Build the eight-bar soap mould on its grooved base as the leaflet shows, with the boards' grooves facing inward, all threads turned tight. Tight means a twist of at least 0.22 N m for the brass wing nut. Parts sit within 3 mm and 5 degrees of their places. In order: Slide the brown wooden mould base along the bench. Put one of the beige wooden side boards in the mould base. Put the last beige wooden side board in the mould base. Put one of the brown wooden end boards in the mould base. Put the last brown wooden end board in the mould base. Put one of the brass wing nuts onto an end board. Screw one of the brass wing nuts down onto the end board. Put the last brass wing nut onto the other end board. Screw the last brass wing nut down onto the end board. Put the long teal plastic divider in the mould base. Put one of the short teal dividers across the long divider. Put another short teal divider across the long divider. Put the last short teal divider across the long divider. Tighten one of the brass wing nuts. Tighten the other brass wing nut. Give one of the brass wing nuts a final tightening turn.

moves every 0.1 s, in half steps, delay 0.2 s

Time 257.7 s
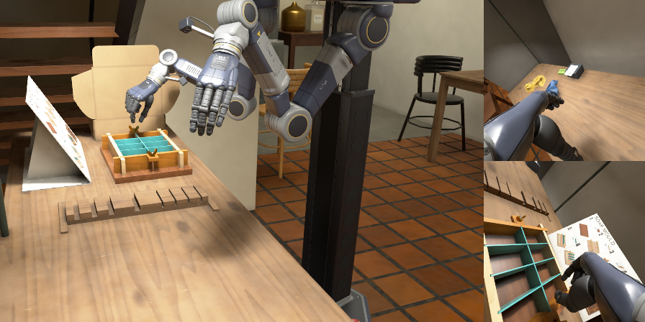C520 R410608654478597500445487418011t515528625i515565625m506544574r490541566l478539559e499593658 L482563490485599504517498599096t515512623i521394624m504394625r487393622l472396602e531576539

R485518535500512484500
R496526516501506494500
R501518503
hold
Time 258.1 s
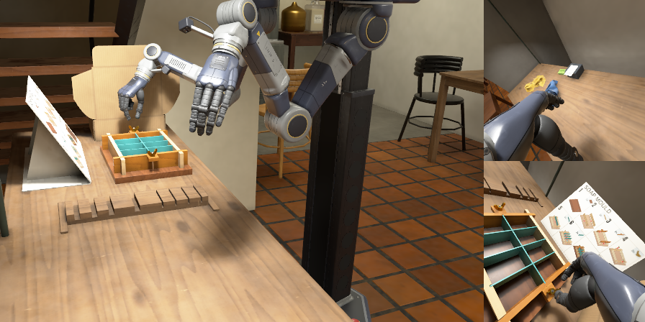C520 R404610668499600500432499427011t515528625i515565625m506544574r490541566l478539559e487587667 L481563490485599504517498599096t515512623i521394624m504394625r487393622l472396602e531576539

hold
hold
hold
hold
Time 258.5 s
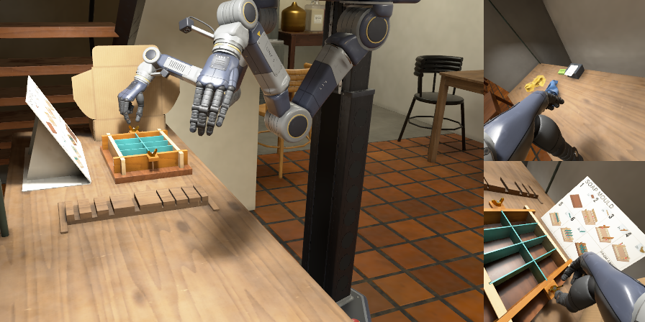C520 R404613668500600500431500427011t515528625i515565625m506544574r490541566l478539559e487587667 L482563490485599504517498599096t515512623i521394624m504394625r487393622l472396602e531576539

hold
R503496499
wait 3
R504510500505500503500t500504499i500497499
R506524501509502505500t500509498i501492498m500500498r500500498l501500499
R507526499507502504500t500503499i500497499m500499500r500499500l501500500
R504522500t501506499i501494499m500500499r500500498l500500499
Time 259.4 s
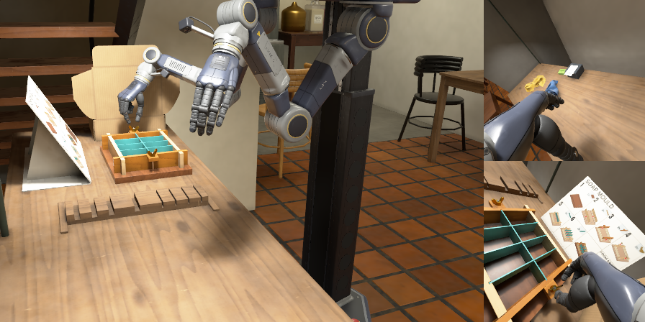C520 R404613668499600502431501427010t515529624i515564625m506544574r490541566l478539559e488587666 L482563490485599504517498599096t515512623i521394624m504394625r487393622l472396602e531576539

R503514499t501510497i502491497m500500497r500500497l500500497
R500506500m500500497l501500497
R503502499t499493502i498508502m500500502r500500502l500500502
Rt500488503i498511503m500500502r500500502l500500502
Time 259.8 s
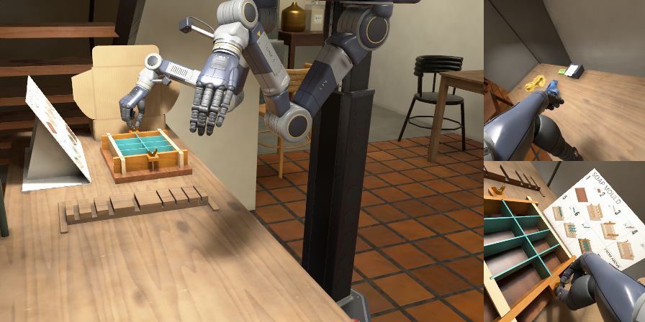C520 R404618668498600505431502428000t516537623i517556623m506543572r490540564l479539558e490589664 L482563490485599504517498599096t515512623i521394624m504394625r487393622l472396602e531576539

Rt500486504i497513504m500500502r500500502l500500502
Rt501495501i499505501m500500501r500500501l500500501
R502498501500506500500t500501500i500499500
R503498499499538502500
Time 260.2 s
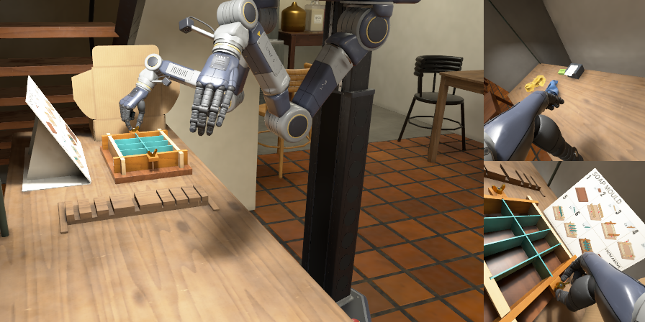C520 R404619668498600505431502428010t515529625i515565626m506543573r490540565l479539559e490589664 L482563490485599504517498599096t515512623i521394624m504394625r487393622l472396602e531576539

R503498499498570504500i500498500
R504496497498584504500
R504496497500588504500
R503498499500588504500i500498499
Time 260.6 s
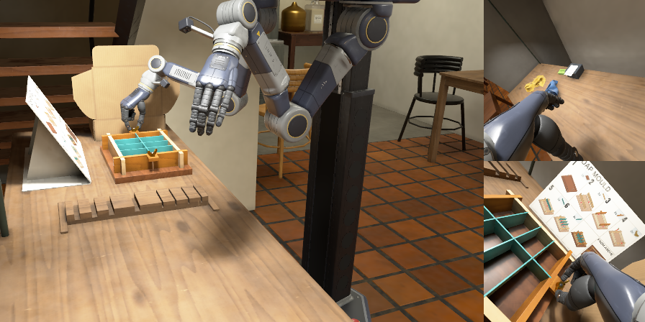C520 R404619668498600504414501449009t515530625i515564626m506543574r490540566l479539559e495592659 L481563490485599504517498599096t515512623i521394624m504394625r487393622l472396602e531576539

R502498501499588506500t502501500
R502498501499588506500
R502498501498588504500i500498499
R502498501498590504500t503501499i500497499e476496507
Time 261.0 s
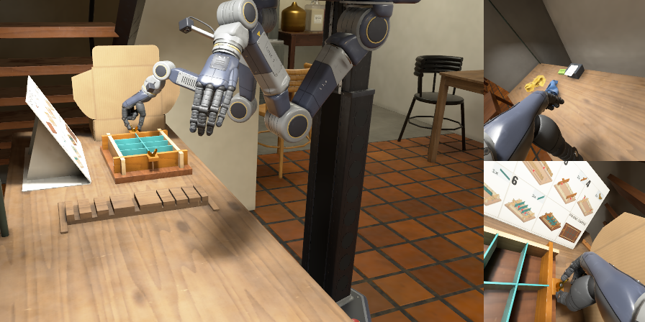C520 R404619668498600505401498513009t513530625i515564626m506543574r490540566l479539559e503594650 L482563490485599504517498599096t515512623i521394624m504394625r487393622l472396602e531576539

R502498501500590504500
R502496501500590504500
R502496501500590504500i500498499
R504496502500590504500t503507499i501494498m500500499r500500499l500500499
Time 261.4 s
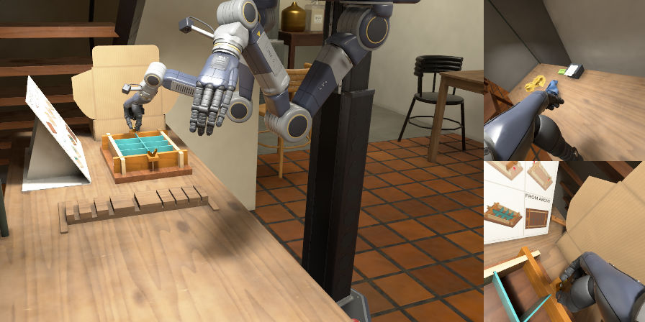C520 R404619668498600504430496571009t513529624i516564625m506543574r490540566l479539559e499594650 L482563490485599504517498599096t515512623i521394624m504394625r487393622l472396602e531576539

R504496500497588505500t504513497i501489497m500500497r500500497l501500497
R504496500497588505500t505519495i502483495
R504496500498584504500i501483494m500500497r500500497l501501497
R505496498499554502500i501485495m500500497r500500497l501501497
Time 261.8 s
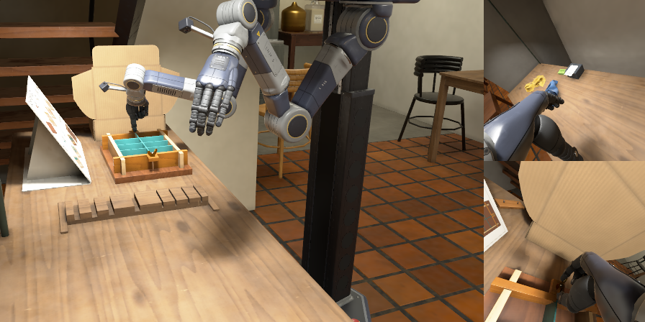C520 R404619668498600505489495599008t510530624i517563625m506544573r490540565l479539558e484590649 L481563490485599504517498599096t515512623i521394624m504394625r487393622l472396602e531576539

Rt509509498i500490497m500500497
Rt509505499i499494498m500500497r500500497l500500498
Rt509503500i499496499m500500497l500500498
Rt509502501i499497499m500500497r499501498l500501499
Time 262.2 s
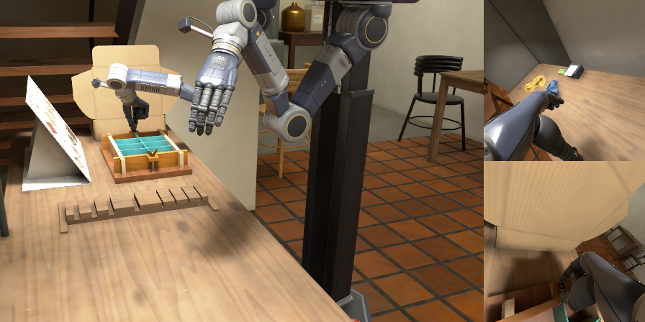C520 R404619669498600505529496596002t506535622i518560625m507544569r491540561l480540554e474585647 L481563490485599504517498599096t515512623i521394624m504394625r487393622l472396602e531576539

Rt509501501i499498499m500501499l500501500
R504496497498506499500t509500501i499499500m500500502r500501501l500500501
R504496497497532501500t509499501i498500500m500500503r500500503l500499502
R504496497498554504500m500500504r500500503l500499503
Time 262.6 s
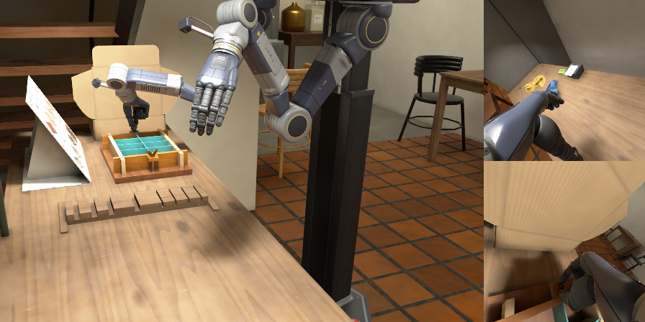C520 R404619668498600505529495596004t506534623i517561625m507544565r490541558l479541553e474585647 L482563490485599504517498599096t515512623i521394624m504394625r487393622l472396602e531576539

R505498496499542502500t509499501m500500503r500500503l500500503
Rm500500503
R505496496t509498501r500500502l501500502
Rm500500502
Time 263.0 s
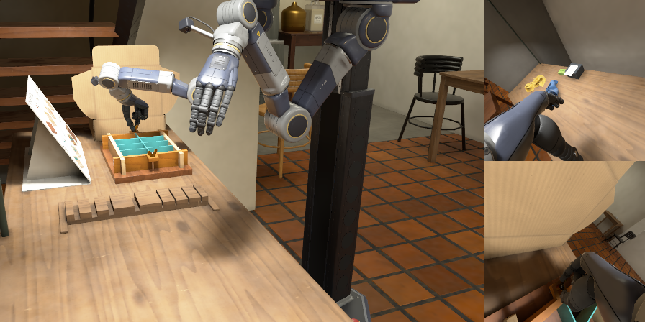C520 R404619669498600506553496585005t506533623i517562626m507544570r490541562l478540556e468581645 L481563490485599504517498599096t515512623i521394624m504394625r487393622l472396602e531576539

R503498499500500500500
Ri498500500r500500501
R504496497
Rl500500501
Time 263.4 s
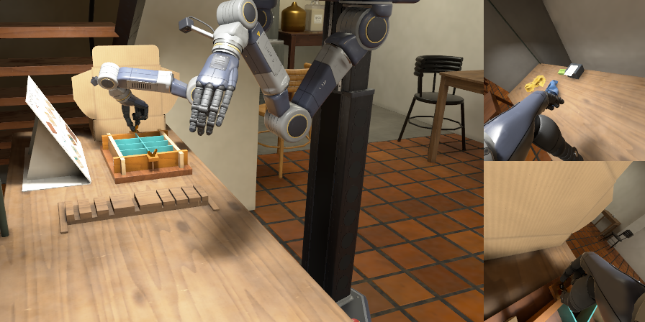C520 R404619669498600506553496584005t505533623i517561625m507544572r490541564l479540558e468581645 L482563490485599504517498599096t515512623i521394624m504394625r487393622l472396602e531576539

R504498497499500502500i499501500m500500501
R504496497498474499500
R503496495497438496500t509497502i499502500r500499501
R502498496499418497500t508496502i499503500m500500501l500499501
R503498499502416496500t506496501i499502500
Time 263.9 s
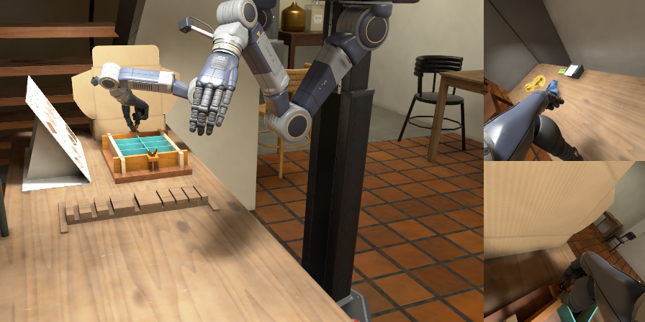C520 R404619669498600506547496588005t507533623i517562626m507544573r490541565l479540559e470582645 L481563490485599504517498599096t515512623i521394624m504394625r487393622l472396602e531576539

R503498499502444496500i499502500
R503498499500478500500i499501500
hold
hold
